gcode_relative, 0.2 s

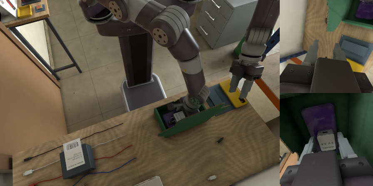R 467 70 862, 0 -7 -100, 100 8 0, 56. L 485 263 1036, 53 -18 -83, -85 -14 -52, 40. Base. Camera 663 -179 1629, -44 9 -90, 27 96 -3

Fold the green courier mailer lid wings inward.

T1 G91 G1 X-0.8 Y-2.2 Z39.0
T2 G91 G1 X6.3 Y-4.2 Z-1.7 A-5.1 B5.2 C-2.3 S40.1
